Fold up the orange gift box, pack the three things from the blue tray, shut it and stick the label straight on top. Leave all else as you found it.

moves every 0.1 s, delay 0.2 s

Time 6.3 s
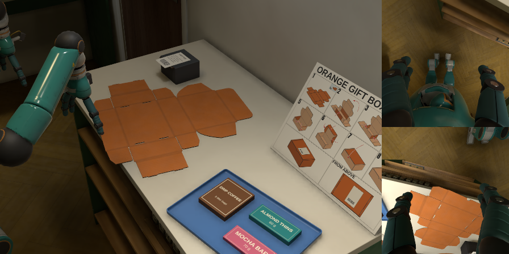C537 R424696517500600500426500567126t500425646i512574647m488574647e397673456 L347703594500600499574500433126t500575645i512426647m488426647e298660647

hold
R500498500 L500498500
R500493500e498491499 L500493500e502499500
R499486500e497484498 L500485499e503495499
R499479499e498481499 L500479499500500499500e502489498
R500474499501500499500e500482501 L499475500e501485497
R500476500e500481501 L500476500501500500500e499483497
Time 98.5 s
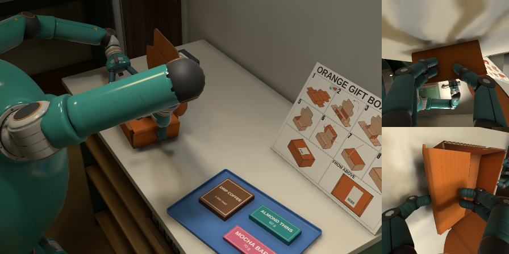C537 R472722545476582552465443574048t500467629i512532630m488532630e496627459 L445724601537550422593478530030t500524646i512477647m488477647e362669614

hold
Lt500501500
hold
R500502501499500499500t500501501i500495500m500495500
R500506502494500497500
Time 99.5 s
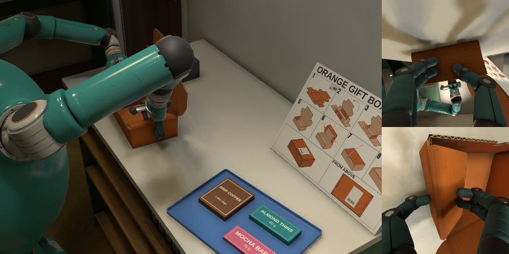C537 R470726548484593534461463584043t500466630i512526630m488526630e489622475 L445724601537550422593478530030t500524645i512477647m488477647e362669614

R501512499490502479500t500512497i500495498m500491497e467489540
R502512499492502480500t500516494i500491496m500487495e473499533
R502511499495503482500t500514495i500491496e478503527
R502508500498502483500t500512497i500489497m500490498e482505522 Lt500501501
R500505500502501485500t500510498m500493499e489507515
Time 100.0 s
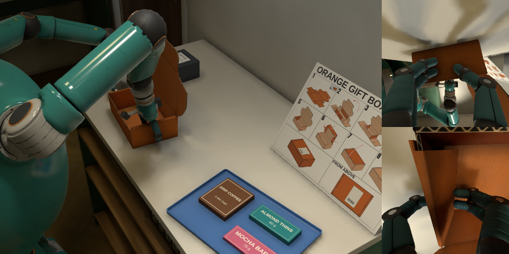C537 R472732547519597515457494590025t500476627i512518628m488517627e473618495 L445724602537550422593478530030t500524645i512477647m488477647e362668614

R500502501505500486500t500509499i500493500m500493500e496507509
R500501502507500487500t500510498i500493500m500493500e498510507
R500502501507500487500t500511497i500493500m500493500
R500501502507500487500t500511496i500493499m500493498
R499502501505500489500t500512496i500493499m500492497
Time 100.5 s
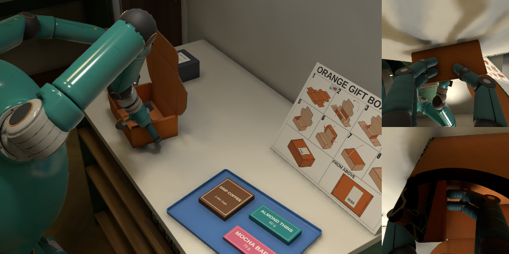C537 R474734547545587520458500591007t500484626i512508626m488507626e469621501 L444724602538550422593478530030t500524645i512477647m488477647e362668614

R500501501503500494500i500493499m500491496
Rt500513494i500493498m500491494
R501502500t500513494
R501503499m500490493
hold
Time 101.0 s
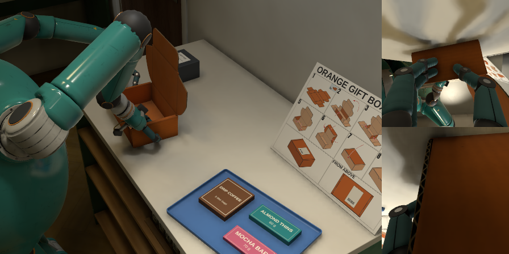C537 R474733547555579525458500591004t500485628i512506628m488506628e467623504 L444724602538550422593478530030t500524645i512477647m488477647e362668614

R502503498i500493498m500490492
hold
R502503498
R502503498m500489491
R502503497
hold
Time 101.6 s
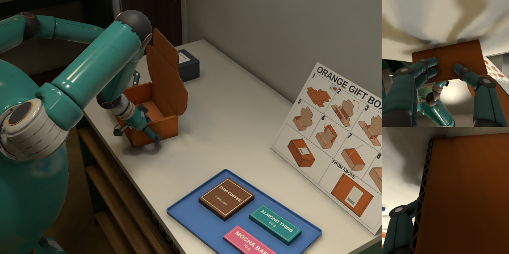C537 R474733546555579525458500591004t500485628i512506629m488506628e467622503 L445724602538550422593478530030t500525646i512477647m488477647e362669614

R502503497t500512495m500488490
hold
R502503497
Rm500487489 Lt500499500
R501504498
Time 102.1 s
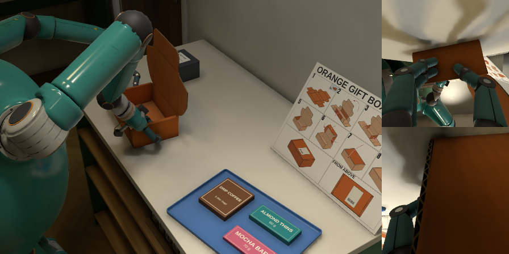C537 R475733546555579525458500591004t500485628i512507629m488507629e467622503 L445724601537550422593478530031t500525646i512477647m488477647e362669614

hold
Rt500511495i500493498m500487488
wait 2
R501506499503498499500i500494498m500486487 Lt500499499
R501509500505497498500
R502512500505498496500 Lt500499499
R502515500504498495500t500513492i500491494m500492496e505522506
R503518500504499493500e506528508 Lt500501501
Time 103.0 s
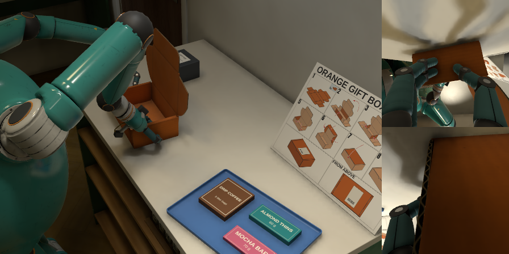C537 R475733546555578529456497590004t500485628i512506629m488506628e468623503 L444724601537550422593478530029t500523645i512477647m488477647e362668613

R503520500505499491500e505531510
R501501501500500500500e500500500 L502501501
Lt500503502
Lt500504501
Lt500503501
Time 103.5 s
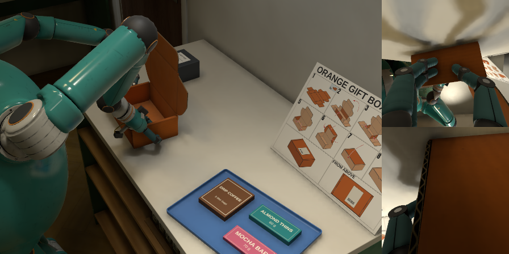C537 R475733546552581528457497590004t500485628i512506629m488506629e471623501 L444725602537550422593478530028t500522645i512477647m488477647e362669614

hold
Rt500511495i500493496m500493496
R500504501501498499500t500504498i500497498m500497498
R500506501501496499500t500499500i500501500m500501500
R500506500t500498500i500502500m500502500
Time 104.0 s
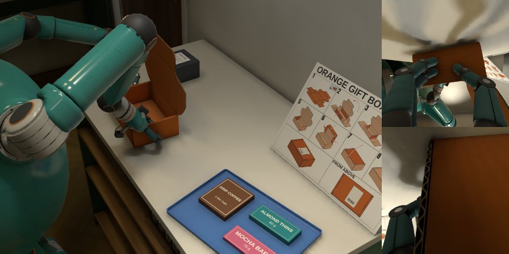C537 R475733547556577530456497590004t500485628i512506629m488506629e470624502 L444724602537550422593478530030t500524646i512477647m488477647e362669614

Rt500497500i500503500m500504500 Lt500502500
Rt500497500i500504500m500505500
Rt500490501i500515501m500514501
R501507499501500497500t500487502i500516501m500515501
R501508499502500496500t500491502m500512501
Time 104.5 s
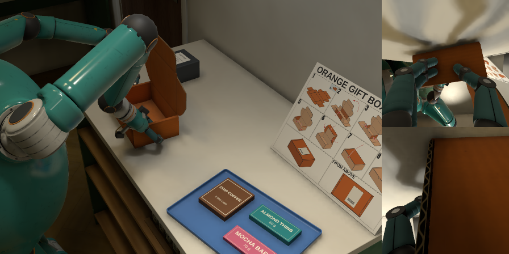C537 R475733547554578532453496588013t500480628i512510629m488511629e471624501 L444724602537550422593478530031t500525645i512477647m488477647e362669613

R501510498502500496500t500500501
R502513498502500495500
R502514498502500494500
R502515497502501494500 Lt500499501
R503516497503501493500t500501500
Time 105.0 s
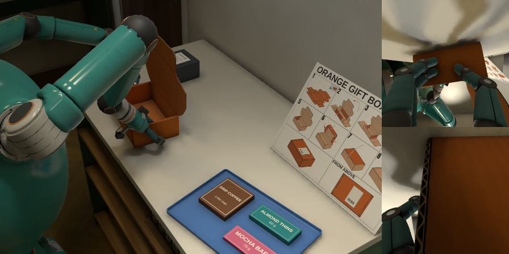C537 R475733548555576534452496588035t500472630i512525630m488524630e470625502 L444724602537550422593478530031t500526646i512477647m488477647e362669613

R503517496 Lt500499500
R501501500500500500500 L501501500500500500500t500499500
hold
R504501501502501495500 Lt500499500
L500497501
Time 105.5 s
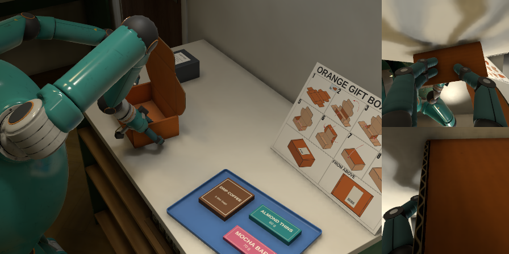C537 R475733548551579533452494587034t500474630i512525630m488525630e472624500 L444726601537550422593478530030t500525646i512477647m488477647e362669614

hold
L499500502
R500500499 L495496510
R500498498 L491487518
R501495496498502501500 L489471518
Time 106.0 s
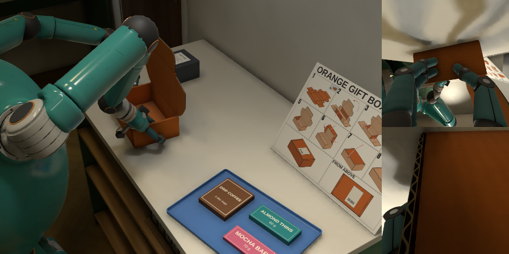C537 R475733548555576534452495588034t500474630i512525630m488525630e471625501 L444724602537550422593478530030t500524646i512477647m488477647e362669614

R502492495496503503500 L488457513
R501494497 L487449510
L488447508
L489447508
L488446509e488472500
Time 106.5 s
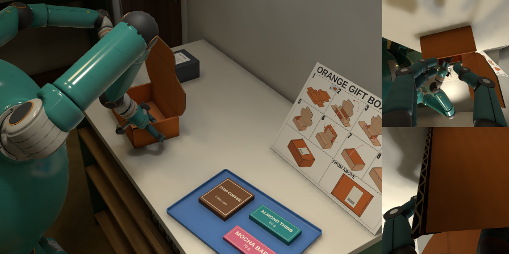C537 R476730547554579530455497589034t500474630i512525630m488525630e471621499 L438703610537550422593477530030t500524646i512477647m488477647e354656616

L488447509500499500500
L489450508
L493470504
hold
L501501501
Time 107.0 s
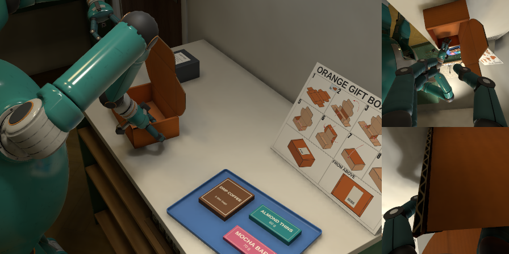C537 R476730547554579530455497589034t500474630i512525630m488525630e471621499 L432677614538551423592477531030t500524646i512477647m488477647e349645616

hold
hold
R500482497498500504500e499479488
R501465493495500510500
R502460485492500516500e514462455
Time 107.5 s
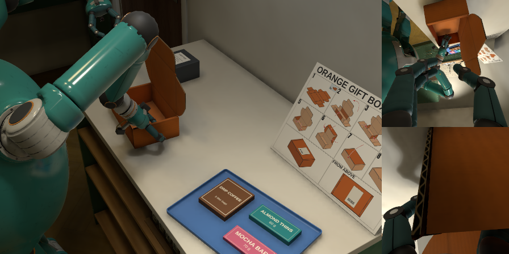C537 R476730546553579530455497589034t500474630i512525630m488525630e471618498 L431674614538550422592477531030t500524646i512477647m488477647e349644616

R503467475489500522500e528477443 L500502499
R507476463489500524500
R509484454490500523500
R508488449491500522500
R508490451491500521500
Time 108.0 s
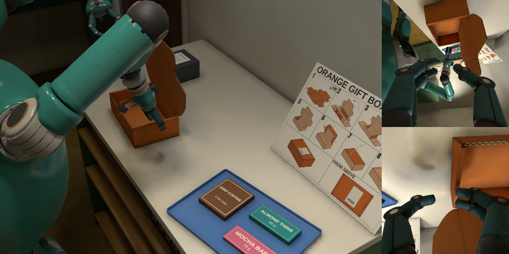C537 R477712532522596515456496590034t500474630i512525630m488525630e483606467 L431675614538550422592477531030t500524646i512477647m488477647e349644616

R505495469494500513500
R501499489497500505500
hold
hold
hold
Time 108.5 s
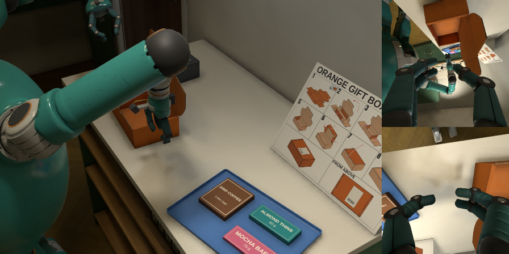C537 R479709515498600505457494590034t500474630i512525630m488525630e490610451 L431674614538550422592477531030t500524646i512477647m488477647e349644616

hold
R501501499
hold
hold
hold
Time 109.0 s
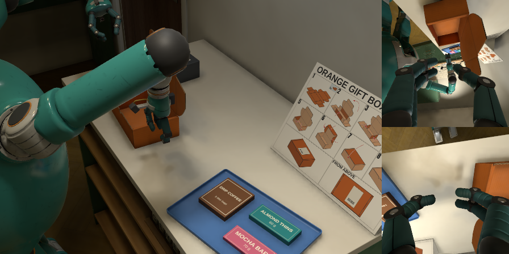C537 R479709515498600505457495590034t500474630i512525630m488525630e490610451 L431674614538550422592477531030t500524646i512477647m488477647e349644616

Rt500497502i500503503m500503503
Rt500479510i500521511m500521511
Rt500453509i500550511m500550511
Rt500439497i500566497m500566497
Rt500448488i500556486m500556486
hold
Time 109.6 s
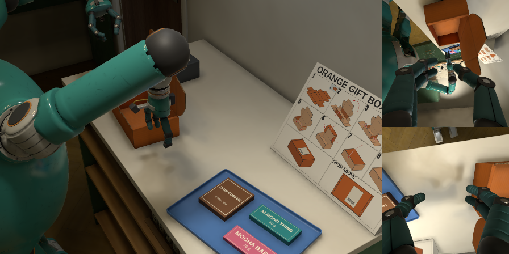C537 R479709515498600505457495590100t500442641i512559644m488559644e490610451 L431674614538550422592477531030t500524646i512477647m488477647e349644616

Rt500485491
hold
hold
R520502483500496500500t500509508i500490506m500490506e503503480
R540503467499492499500t500512510i500487508m500487508e508513459
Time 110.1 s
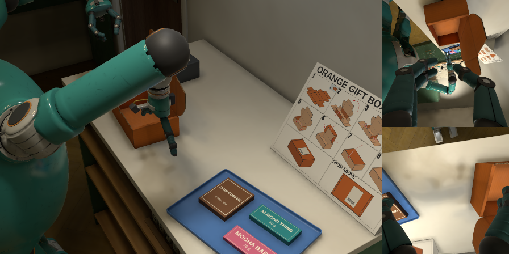C537 R479709515498600505457495590126t500399626i512602629m488601629e490610451 L431674614538550422592477531030t500524646i512477647m488477647e349644616

R549503460499491499500t500512510i500487508m500487508e509521453
R549503460499491499500t500511509i500488508m500489508e504517457
R548504461499491499500t500510507i500487508m500488508e501515464
R548502462499491498500t500512508i500488508m500488508
R547503462498491498500t500513506i500489506m500487506e499516470
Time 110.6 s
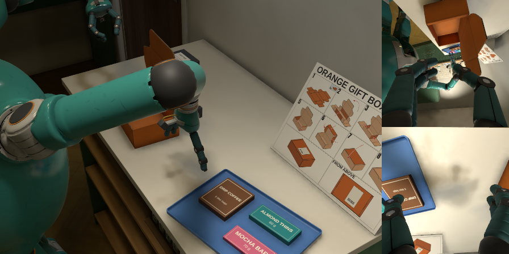C537 R504711495498600503443497582126t500415640i512584640m488584641e492618428 L431674614538550422592477531030t500524646i512477647m488477647e349644616

R546504463498491498500t500511504i500489504m500487504
R538509469499493499500t500508501i500489502m500488501
R528512478499495499500i500493501m500495500
R515510488499497499500t500503500i500495500m500497500
Rt500502500i500497500
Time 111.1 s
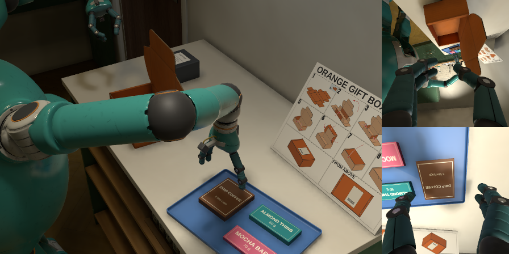C537 R525715477500600500432499574119t500430646i512567647m488566647e492626417 L431674614538550422592477531030t500524646i512477647m488477647e349644616

Rt500503500
Rt500501500i500499500m500498500
Rt500510502i500492501m500491501
Rt500503501i500498501m500498501
R500499501t500512502i500491502m500492502
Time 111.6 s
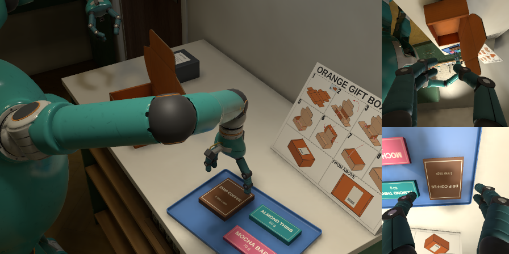C537 R526716476500600500432500573110t500435646i512563647m488562647e492626417 L431674614538550422592477531030t500524646i512477647m488477647e349644616

R499499502t500496498i500504499m500504499
Rt500495498
hold
hold
R499512498t500499500i500502500m500502500
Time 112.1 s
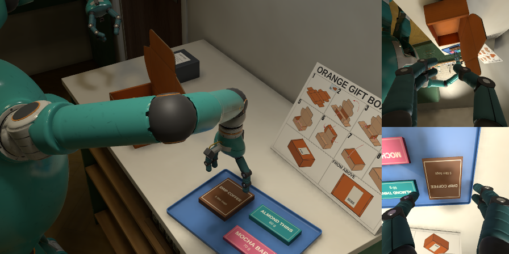C537 R526715477500600500432500573111t500435646i512563647m488563647e492626418 L431674614538550422592477531030t500524646i512477647m488477647e349644616

R497523495t500499500
R497527495500501501500i500501500
R498525497e504506506
R499524499
R499522500
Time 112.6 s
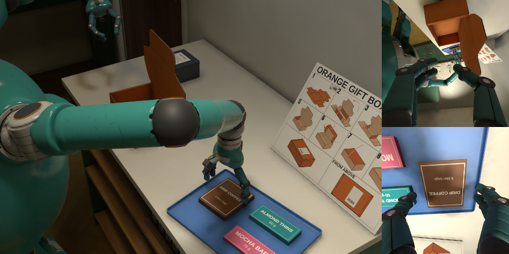C537 R525726475499600500432500573114t500434645i512565647m488565647e494629419 L431674614538550422592477531030t500524646i512477647m488477647e349644616

R500518500
R500511500
R500505500
hold
R500503499500500500500
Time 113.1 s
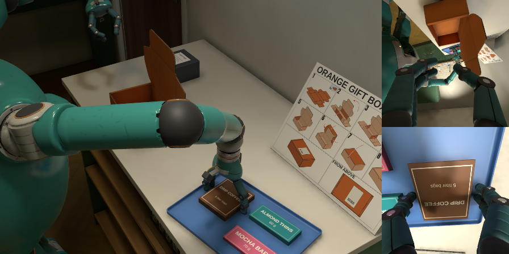C537 R525733475500600500432500574115t500433645i512565647m488565647e496632422 L431674614538550422592477531030t500524646i512477647m488477647e349644616

hold
Rt500506501i500496500m500496500
Rt500506500
Ri500495500m500495500
Ri500494500m500494500
Rt500505501
Ri500494501m500494501
Rt500500501i500493501m500493501
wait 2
Ri500494500m500494500
